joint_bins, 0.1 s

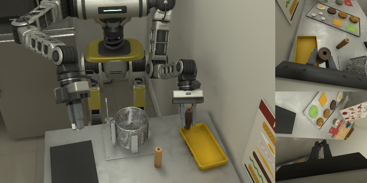R joints 99 21 -88 59 -108 60 -92, 710 -122 1158, 70 13 -71, 47 67 58, 14. L joints 23 -8 14 110 0 -86 161, 555 254 973, 73 -3 -68, -6 -100 -1, 26. Torso joints 457. Camera 1418 -7 1891, -75 6 -65, 9 100 0

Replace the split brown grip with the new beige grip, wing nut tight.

128 128 128 128 128 128 128 1 125 129 133 125 127 138 130 1 128
